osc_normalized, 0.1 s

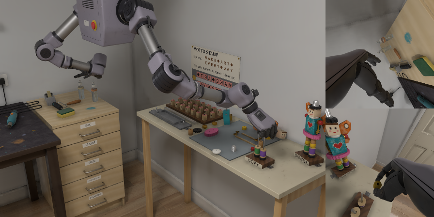R 372 -667 957, 33 9 -94, 10 -99 -6, 8, tips 14 29 124, 22 61 125, 5 44 64, -12 42 57, -27 39 52. L 23 483 1012, -69 59 -42, -71 -66 24, 96, tips 15 12 123, 26 -105 124, 5 -106 125, -16 -106 122, -40 -102 103. Base. Camera -751 -1592 1643, 51 78 -37, 83 -56 -3

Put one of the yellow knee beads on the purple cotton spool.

[0.036, 0.062, 0.031, 0.000, 0.000, 0.054, 1.00, 0.000, 0.000, 0.000, 0.000, 0.000, 0.000, 0.000, 0.000, 0.000, 0.000, 0.000, 0.000, -0.001, 0.006, -0.005, 0.000, 0.000, 0.000, 0.000, 0.000, 0.000, -1.00, 0.000, 0.000, 0.000, 0.000, 0.000, 0.000, 0.000, 0.000, 0.000, 0.000, 0.000, 0.000, 0.000, 0.000, 0.000, 0.000, 0.000, 0.000]
